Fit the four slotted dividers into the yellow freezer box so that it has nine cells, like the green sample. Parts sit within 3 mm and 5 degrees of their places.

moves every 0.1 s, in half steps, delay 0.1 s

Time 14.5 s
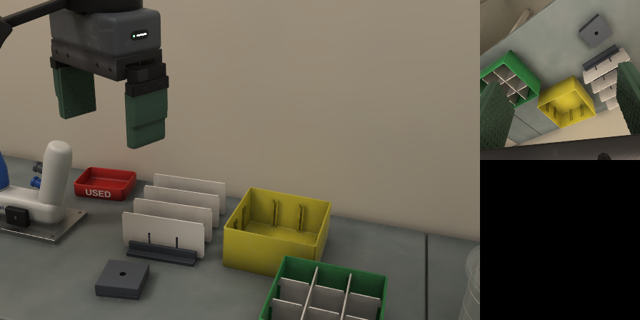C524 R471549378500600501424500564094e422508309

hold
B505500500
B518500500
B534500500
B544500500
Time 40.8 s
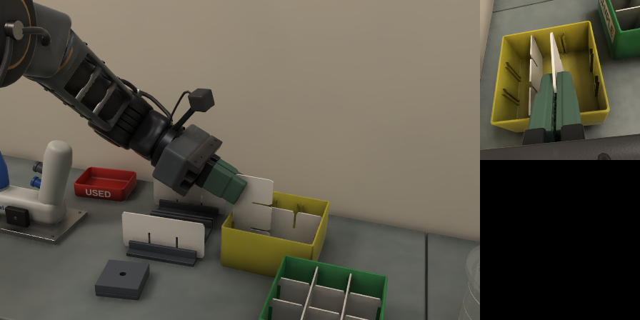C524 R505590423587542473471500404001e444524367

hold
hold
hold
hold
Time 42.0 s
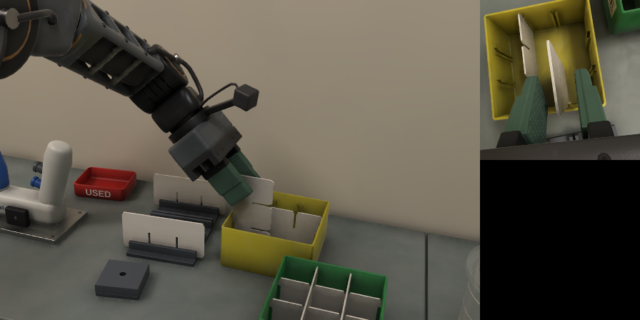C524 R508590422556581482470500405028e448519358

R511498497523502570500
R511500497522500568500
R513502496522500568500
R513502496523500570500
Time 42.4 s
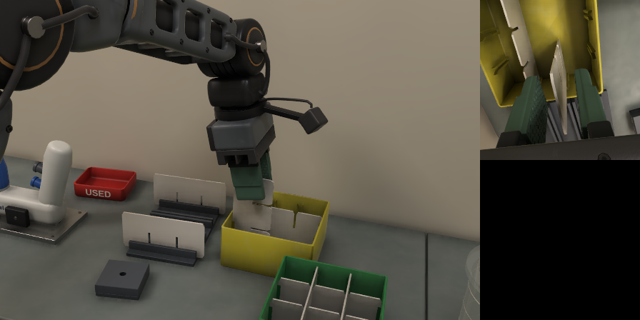C524 R510589421507600497469500405028e458521356

R514502497523500570500
R513502496522500568500
R513500496517500555500
R509498497512500538500
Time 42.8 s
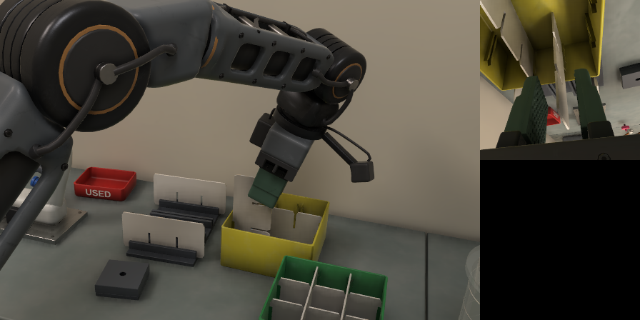C524 R514589420460591513470500405028e472530357

R503498500507500518500
R500500500
hold
hold
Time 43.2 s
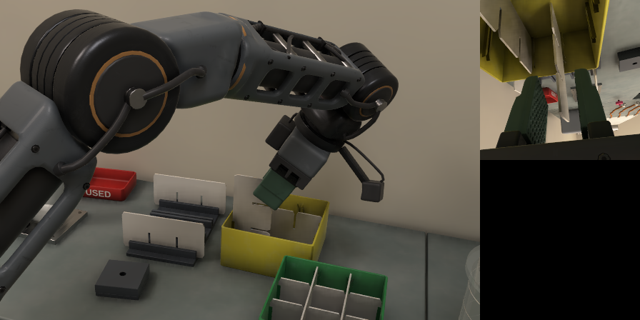C524 R514589420453587516470501405028e475532358

R500508500501500510488
R500514500504500518500
R503520500508500523500
R501520501509500524500
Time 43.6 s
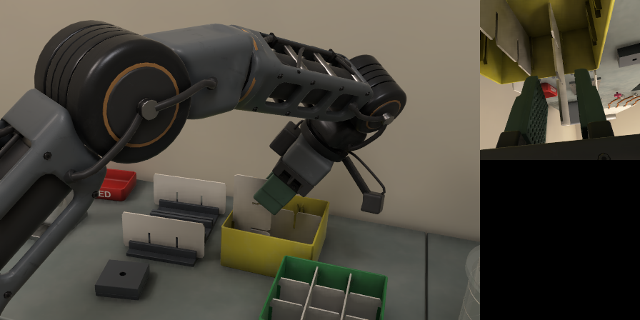C524 R514592420443580518470500405028e478535358

R501520499507502524500
R500516500505500520500
hold
hold
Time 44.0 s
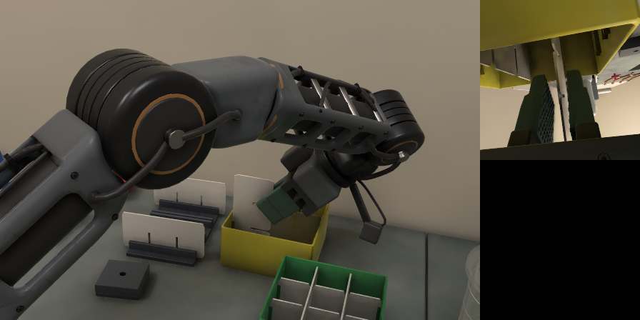C524 R514595420433571521470500405016e483540359

hold
R500500500500502500484
hold
R500500500500500500500
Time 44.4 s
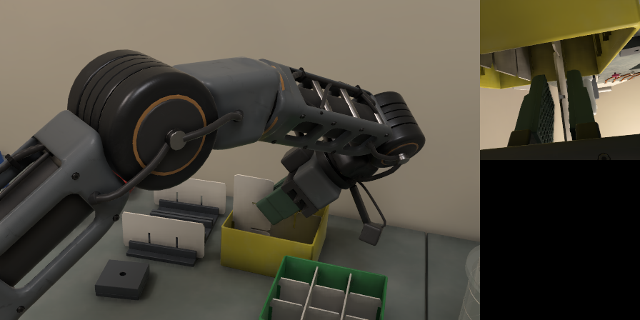C524 R514595420433571522469500405010e482540359

hold
hold
hold
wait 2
R501478499499500499500
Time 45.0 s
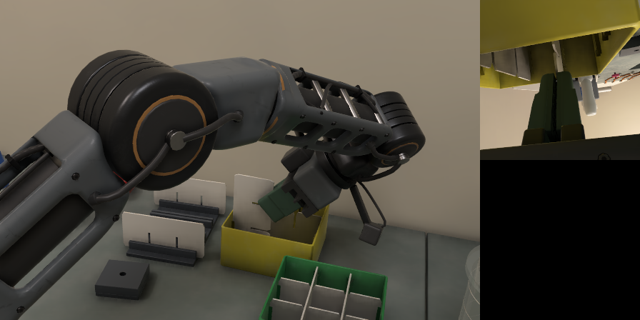C524 R514595420433571522469500405001e482540359

R503456500497500491500
R500446500492500474500
R500448500487500457500
R497458500484500446500
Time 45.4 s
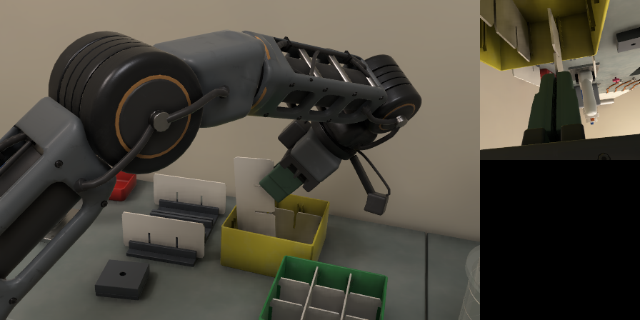C524 R515584420447583517469500405001e476533358

R497472500481500440500
R499482501480498439500
R499488501480498439500
R500496500481500440500
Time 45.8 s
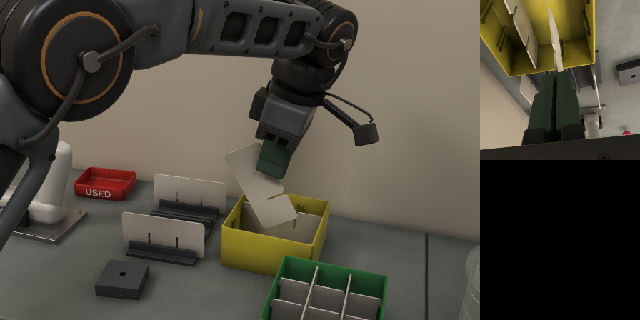C524 R514580420490599503470500405001e463523356

R500502500481500440500
R500508500480500439500
R499512501480500439500
R497514500480500439500
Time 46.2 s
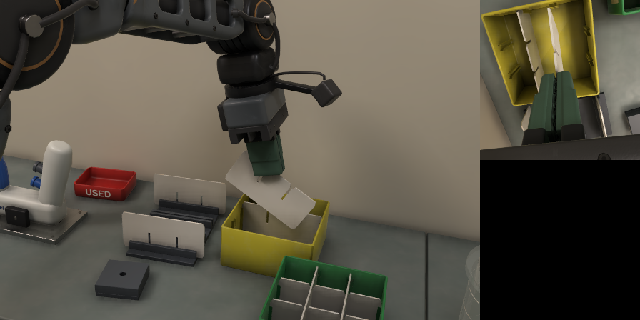C524 R514582420535593489469500405001e453519355

R500512500481500440500
R500508500485500453500
R500506500489500466500
R500502500493500482500
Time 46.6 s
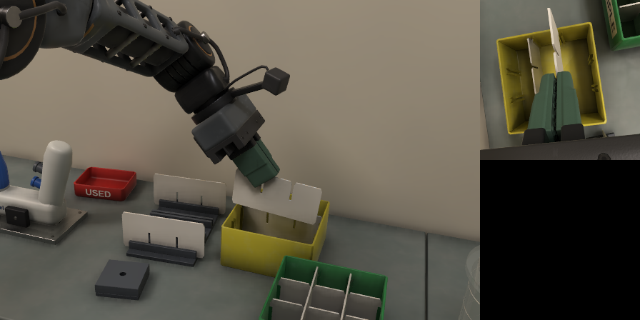C524 R514584420566572479469500405001e449519358

hold
hold
hold
R500506500
R499510499
